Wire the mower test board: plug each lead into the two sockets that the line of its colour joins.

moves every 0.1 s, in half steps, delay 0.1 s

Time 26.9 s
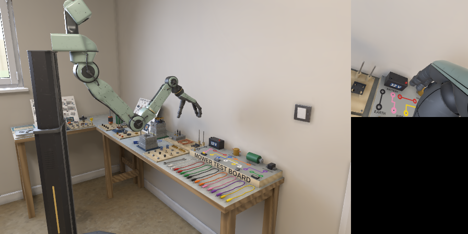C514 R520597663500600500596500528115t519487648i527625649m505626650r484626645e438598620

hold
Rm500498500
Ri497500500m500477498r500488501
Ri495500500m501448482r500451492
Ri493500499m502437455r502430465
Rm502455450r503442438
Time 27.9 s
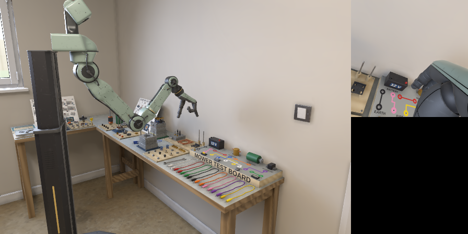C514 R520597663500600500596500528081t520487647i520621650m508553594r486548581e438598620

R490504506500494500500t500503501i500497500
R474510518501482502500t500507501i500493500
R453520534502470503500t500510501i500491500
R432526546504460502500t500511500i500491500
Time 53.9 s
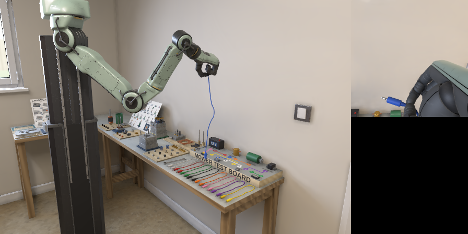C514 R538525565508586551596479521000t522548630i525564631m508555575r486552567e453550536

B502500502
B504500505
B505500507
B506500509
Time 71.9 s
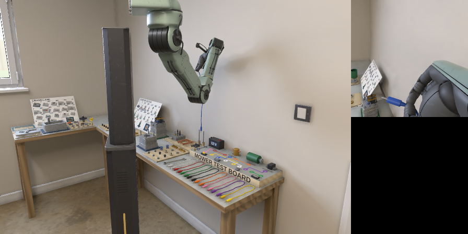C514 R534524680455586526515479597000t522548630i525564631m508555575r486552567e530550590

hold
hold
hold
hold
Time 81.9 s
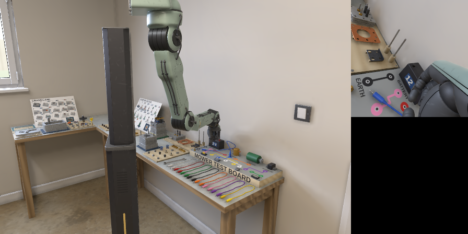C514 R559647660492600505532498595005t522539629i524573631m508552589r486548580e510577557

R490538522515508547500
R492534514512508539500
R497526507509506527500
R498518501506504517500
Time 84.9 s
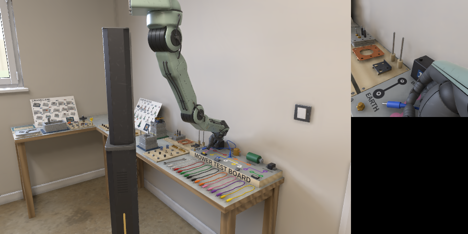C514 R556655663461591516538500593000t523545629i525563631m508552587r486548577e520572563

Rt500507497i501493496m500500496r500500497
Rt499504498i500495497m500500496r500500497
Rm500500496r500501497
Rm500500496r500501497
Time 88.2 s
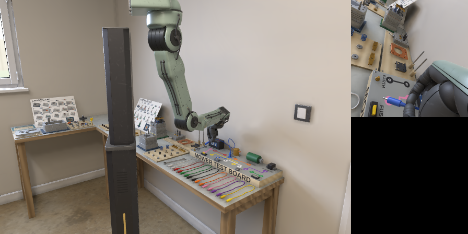C514 R559638647506600508478493597000t523546629i525562631m508554576r486552568e509580548

R522496463513482457500
R522504468515484456500t503525484
R523510472517484455500
R518516475517486455500
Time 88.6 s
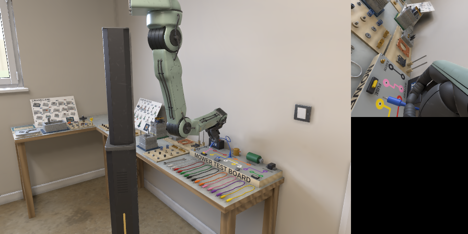C514 R565637640536591522462493592000t523547628i526562631m508554576r486552568e500583538

R514522480517488455500t503522486i505478484m500500499r500500499
R510526485516488457500t503525484i505476481
R504528488514490458500t503524485i505477482
R502526492511492465500t503521486i505479484
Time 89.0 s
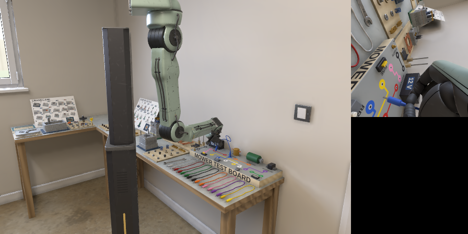C514 R569641637560571537451496587000t523547629i525562631m508554575r486552567e493584530

R500520496508494474500t503524485i505477482
R499512498505498485500t503521487i505479485
Rt502517490i504483488m500501498r500501499
Rt501513493i503486491
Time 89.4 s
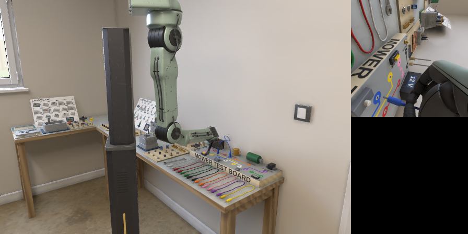C514 R570644636570558543448500585000t523546629i525562631m508554575r486552567e491585528

Rt501512494i503488492m500500499
Rm500499501
Ri503487491r500499501
hold
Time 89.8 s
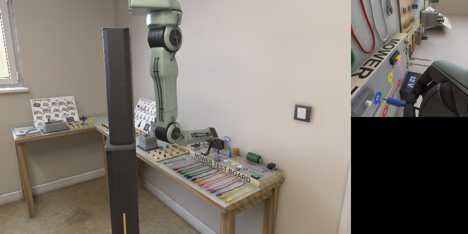C514 R570644636570558543448500585000t523546629i525562632m509554574r486553566e491585528

Rm500500501
hold
hold
R502502499
R502504499
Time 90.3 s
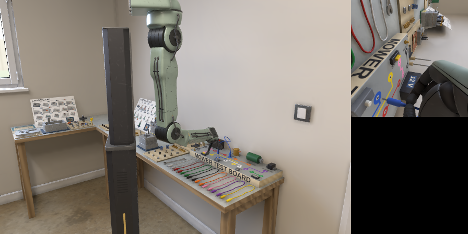C514 R570644636570558543448500585000t523546629i525562632m509554575r486552567e491585528

R502506499
R500508500
R500508500
R500508500
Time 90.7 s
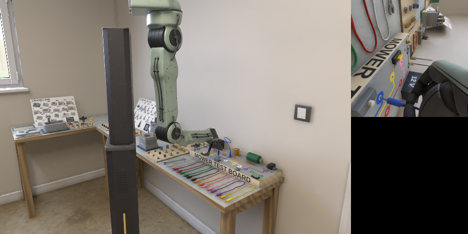C514 R570646636570558543448500585000t523546629i525562632m509554575r486552567e491585528

R500508500
R500510500
R500508500
Rt501513493
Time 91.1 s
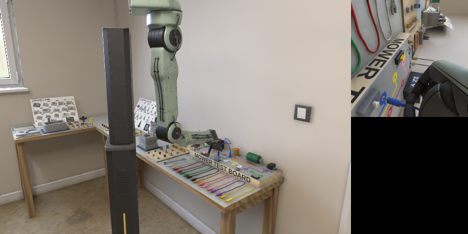C514 R570647636570558543448500585000t523546629i525562632m509554575r486552567e492584529

Rt502516491i504484489
Rt502519489i504481486
Rt503522486i505479483
R498504501t504524484i506477481
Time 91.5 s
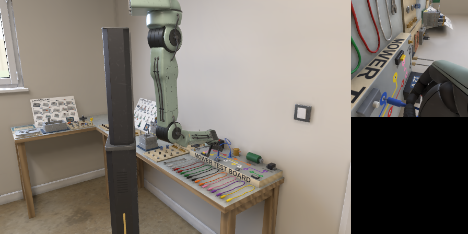C514 R570648636570558543448500585000t523546629i525562632m509554575r486552567e492584529

R498506501t504525483i506476480
R497514499
R501524497i506476481
R502530496
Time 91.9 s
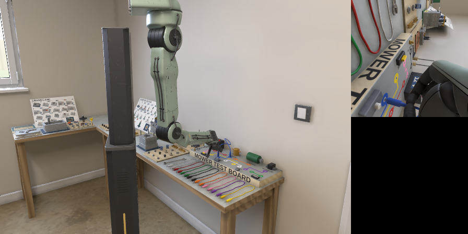C514 R570649636570557543448499586000t523547628i525562631m509554575r486552567e492584529

R500536496
R496536493
hold
R498522497
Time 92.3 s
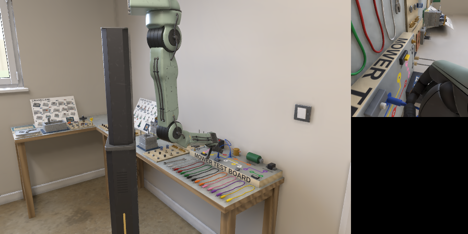C514 R571650636570557543448499586000t523547628i525562631m509554575r486552567e493584530

R496514498
R496506500
R496498500
hold
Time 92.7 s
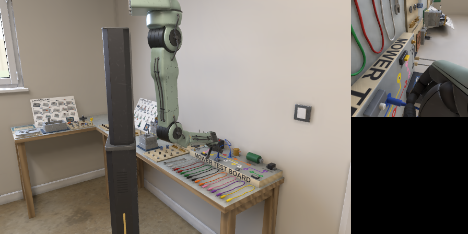C514 R570650636570558542448500585000t523547628i525562631m509554575r486552567e492585529

R498498501
hold
R500498500t503524485
Rt503520488i505480485m500500499r500501499
Rt502516491i504483489m500501498r500501498
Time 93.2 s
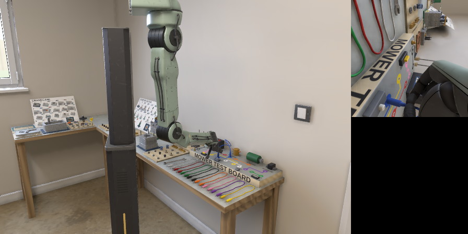C514 R570650636570558543448500585000t523547629i525562631m509554575r486552566e492585529

Rt501512493i503487491
R500496500m499500500r499500500
Rt501512493i503487491m500499501r500500501
Rt501515492i503485490
Rt502517490i504483488m500500501
Rt502520488i504481485r500499501
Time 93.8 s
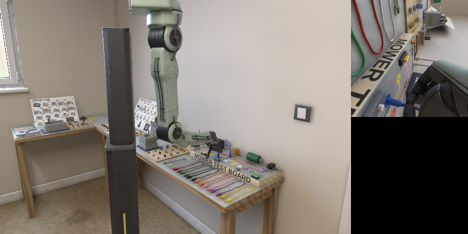C514 R570650636570558543448500585000t523546629i525562632m508554575r486552567e492584529

Rt502519489i504482486m500500502
R497498499t501510493i502491492m500499505r500498505
R496498498t500499498i500504497m500498509r500499506
R495498496t500493500i499511499m500499507r500497509
R490496495t500492501i499510499m500500504r500498508
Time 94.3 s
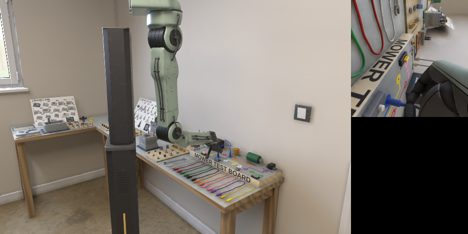C514 R570649636570557543448500585000t523545627i525567629m508552583r486550574e492584529

R478498487t499494501i499507501m500500503r500499506
R477488486498498504500m500500506
R485468490495496510500
R490448492488496519500
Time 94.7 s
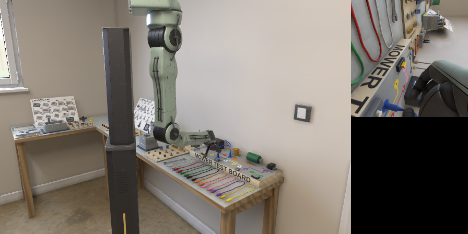C514 R565644633566563542446499584005t522539628i524574630m508552589r486549579e489585525

R486440485483496529500t500501500
R478444471477498535500
R470462450472498538500
R464484433471498541500
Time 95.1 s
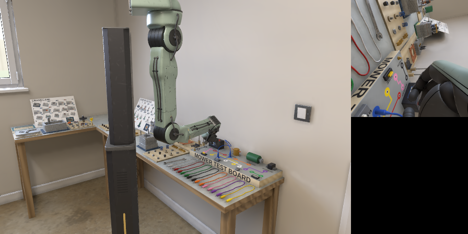C514 R560635627549581532445500583004t522539628i524574630m508553590r486549580e489585526

R461506421471498541500
R462524415471498541500
R468538412471498541500
R473546409469498542500
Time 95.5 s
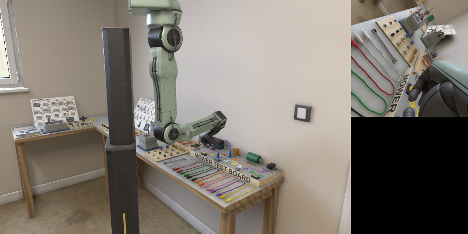C514 R549642605517598512443500582004t522540628i524574630m508553590r486549580e490585526

R476550407469498542500
R479550408471498541500
R482552408471496541500
R483552410470496539500
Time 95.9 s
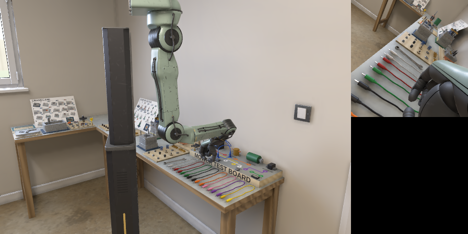C514 R544651586490599493442500581004t522540628i524574630m508553590r486549580e496584529

R486552415470498539500
R489546425473498537500
R493534443480498529500
R496522463485498518500
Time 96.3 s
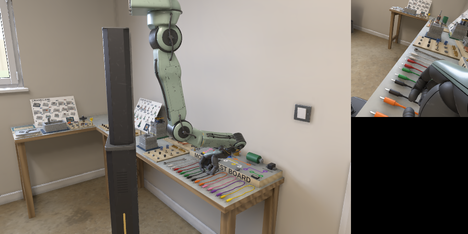C514 R541661569465591476441499581004t522540628i524574630m508553590r486549580e506583532

R497510483
hold
hold
R500500500
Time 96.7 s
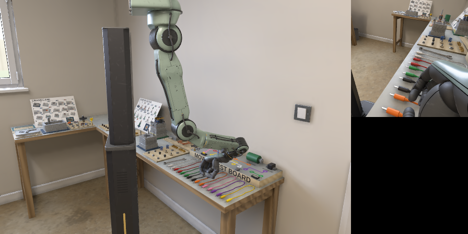C514 R540662567462589472441500581004t522540628i524574630m508553590r486549580e508582533

hold
hold
R502502499
hold
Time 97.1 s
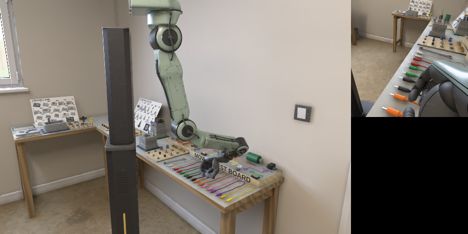C514 R540662566463589472441500580004t522540628i524574630m508553590r486549580e509582533

hold
R500502500
R500506500
R500512500e501512502
R500516500e500518500
